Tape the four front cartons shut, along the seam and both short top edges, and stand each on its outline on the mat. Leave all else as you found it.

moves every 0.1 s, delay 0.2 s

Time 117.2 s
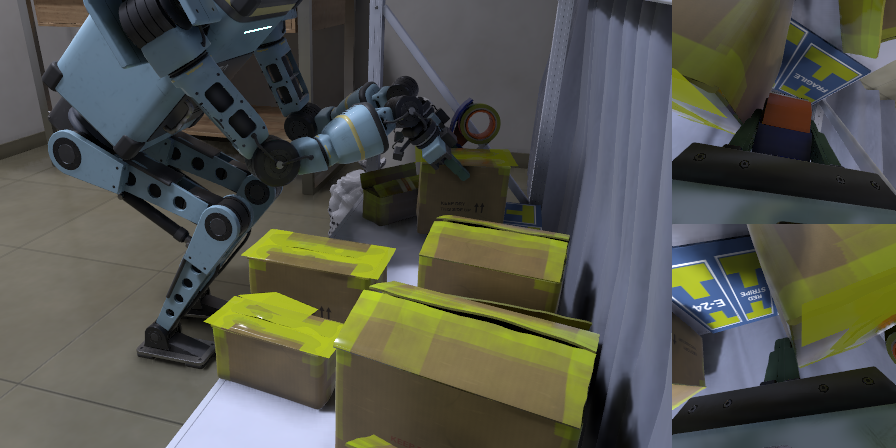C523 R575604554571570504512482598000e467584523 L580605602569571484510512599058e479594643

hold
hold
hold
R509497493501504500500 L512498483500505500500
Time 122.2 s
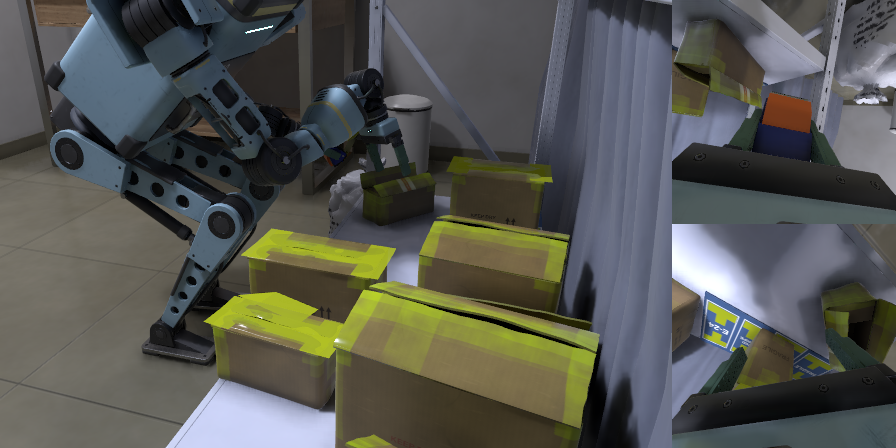C523 R534607572534594495456520587110e467585523 L501613635586547522476500597058e386567655

B499518508
B498524511
L500499500 B498529513
B499531514
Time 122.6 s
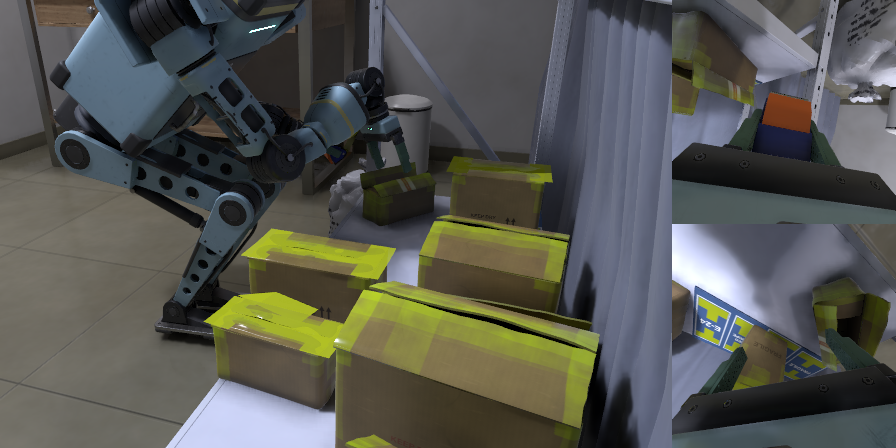C523 R536607579534594496454520587110e468585528 L501613643585547523474500596058e386567659

B499532514
B498531514
B498528513
B499523511
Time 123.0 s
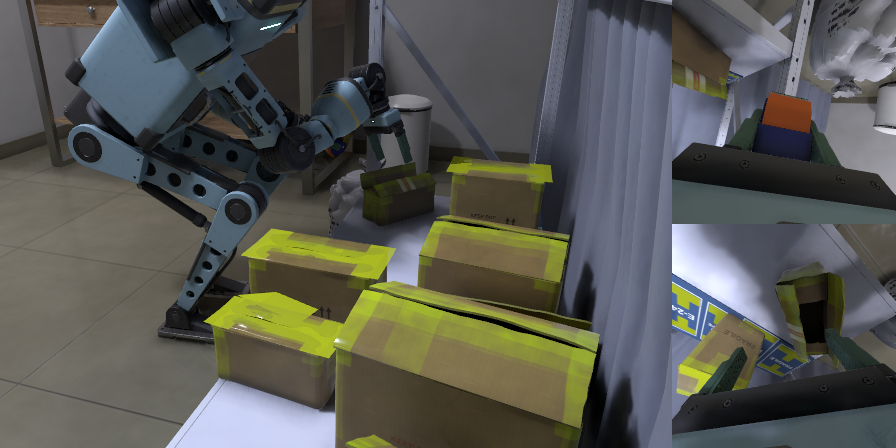C523 R538607599534594498451520585110e473585544 L501613660584547527470500595058e386567671

B499517508
B500510504
hold
hold
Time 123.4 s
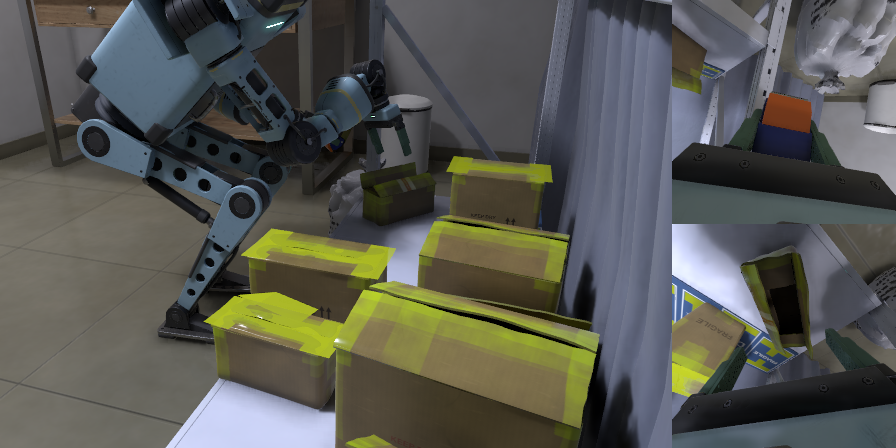C523 R539607612535594498448520583110e476585557 L500613673583547529467500594058e384567681

hold
hold
hold
R502516497
R504532493
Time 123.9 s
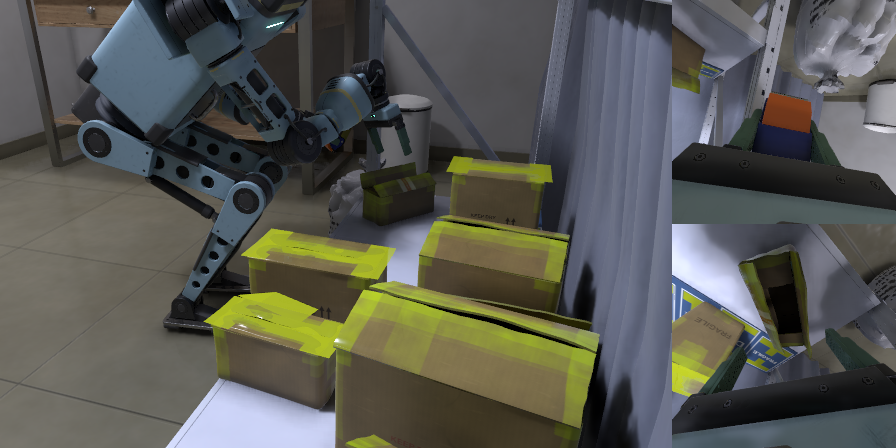C523 R539607612535594499448520583110e476585558 L500613673583547529467500594058e384567682

R504535492
R503530494
R502527496
R502525496
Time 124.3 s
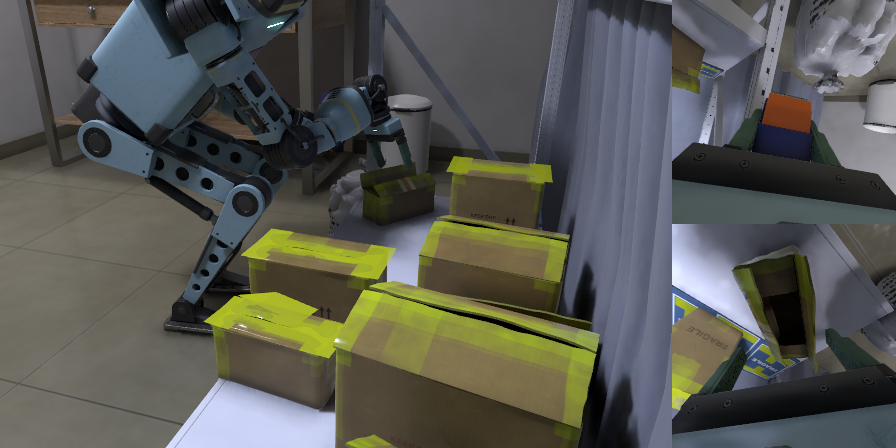C523 R541618610534594498448520583110e474587555 L500613673583547529467500594058e384567682

R502524495
R502522495501500500497
R502514497505500503496
R501505500510500506500
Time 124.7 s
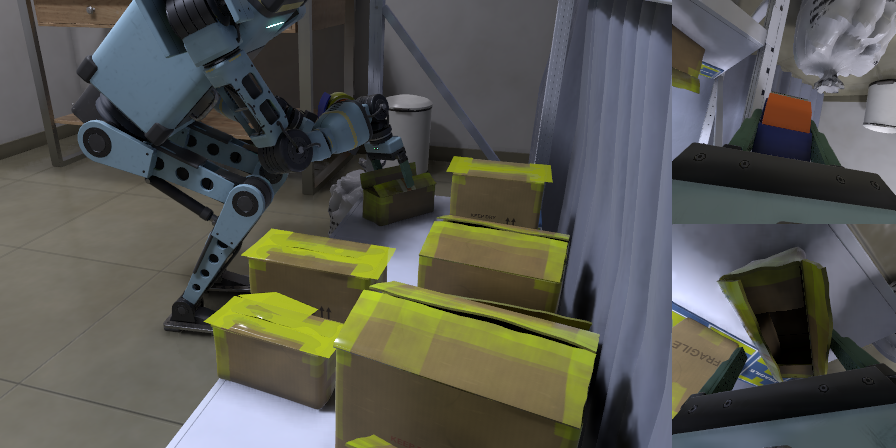C523 R542629608535594498448520583110e471589554 L500613673583547529467500594058e384567682

R500501500511500507497
R500501500510500506500
R500501500507500504497
hold
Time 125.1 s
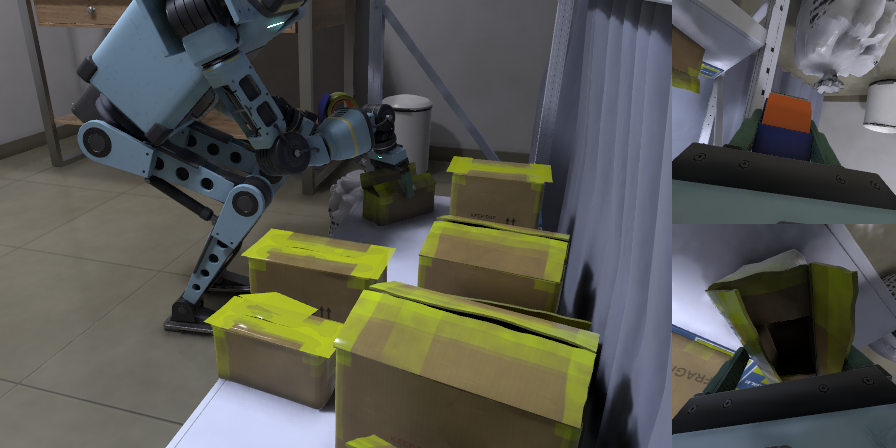C523 R542633607528596510447507585103e470590552 L500613673583547529467500594058e384567682

R500499500500500500497
R500499500
R500500500500500500497
hold
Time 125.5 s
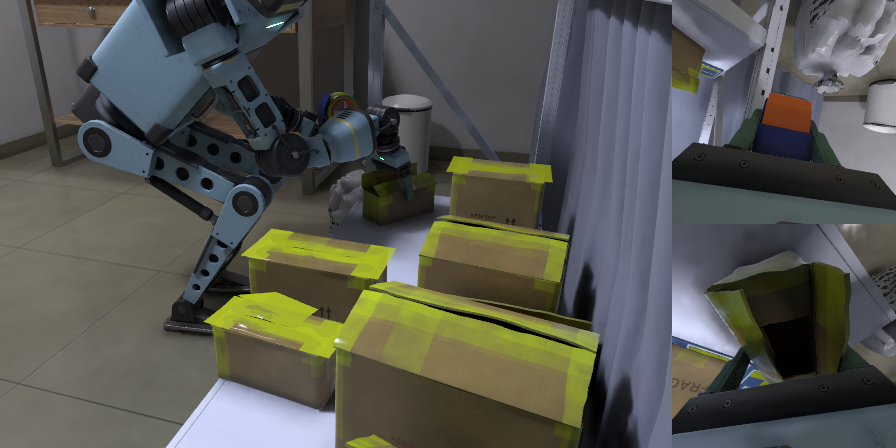C523 R542633607524596515447500585097e470590551 L500613673583547529467500594058e384567682

R500500500500500500497
hold
R500500500500500500497
hold
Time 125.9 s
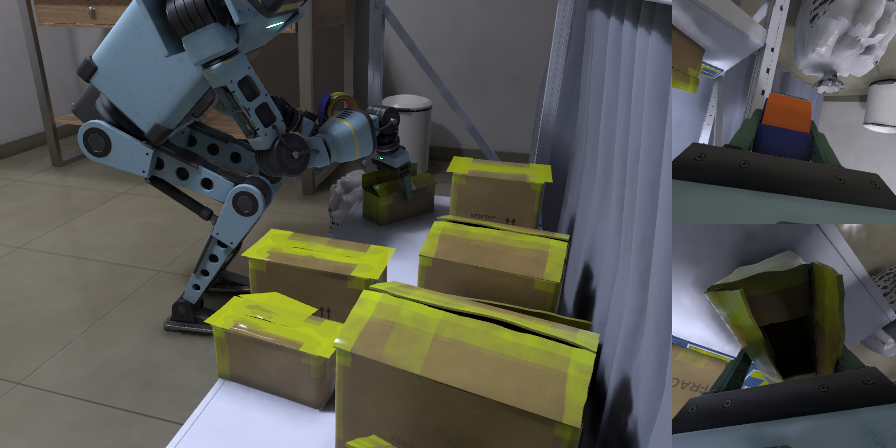C523 R542633607524596516447500585091e470590551 L500613673583547529467500594058e384567682

R500500500500500500497
hold
R500500500500500500497
hold
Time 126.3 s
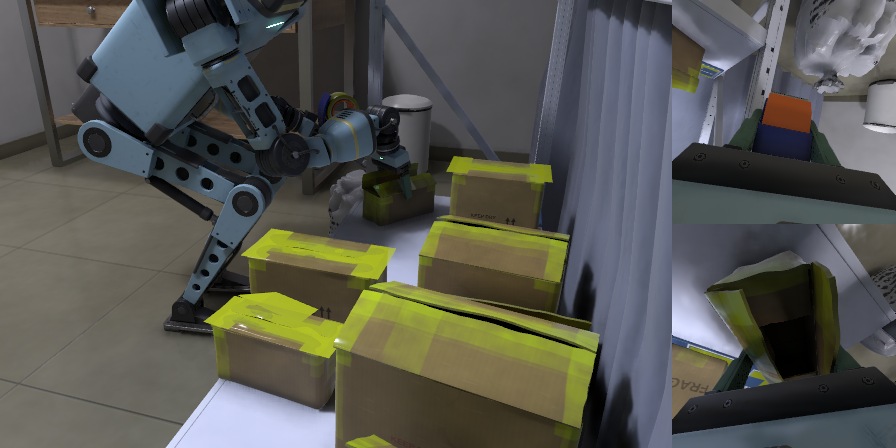C523 R542633607524596515447500585085e470590551 L500613673583547529467500594058e384567682

hold
hold
hold
hold
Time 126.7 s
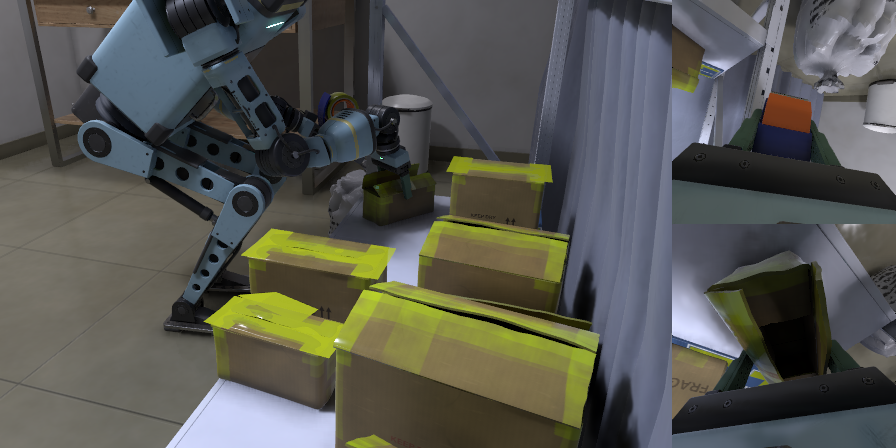C523 R542633607524596516447500585084e470590551 L500613673583547529467500594058e384567682

R497493499500504500500
R493487498500508500500
R485489496500516500500
R478494494500523500500e478509504
R474497493500527500500e475510506
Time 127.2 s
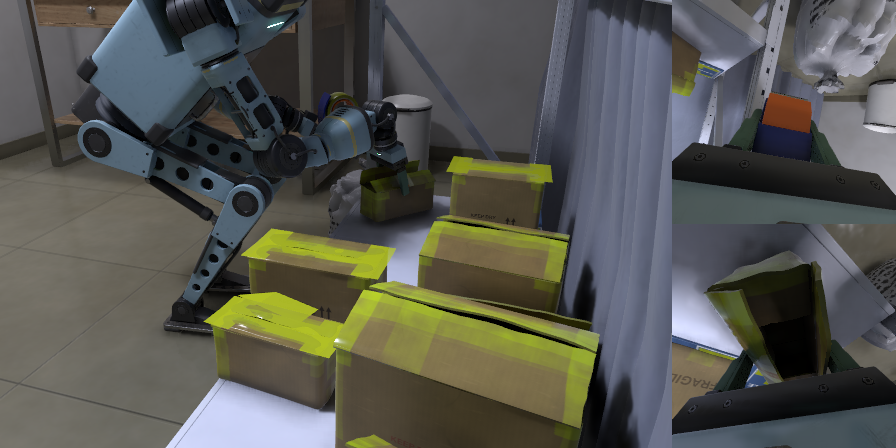C523 R540630607526596513455500589084e469591551 L500613673583547529467500594058e384567682

R474499492499528500500
R473499492499528500500
R476498493500525500500
R485498496500516500500
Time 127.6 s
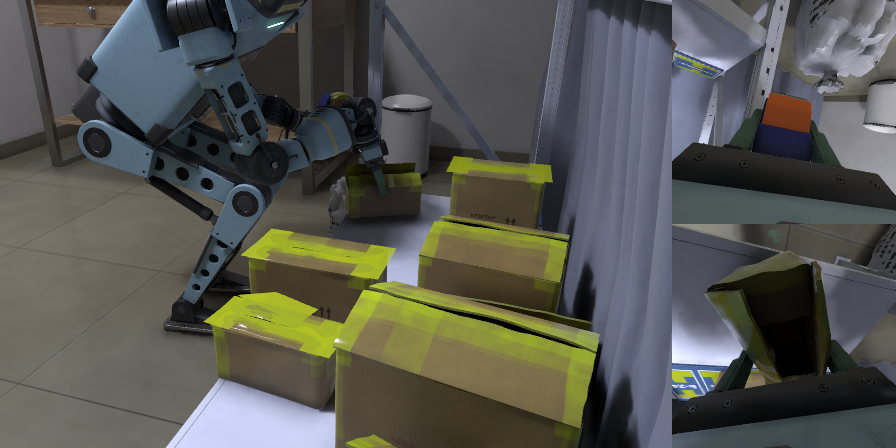C523 R529629603529596501495500600084e458595554 L500613673583547529467500594058e384567682

hold
hold
R500501500
hold
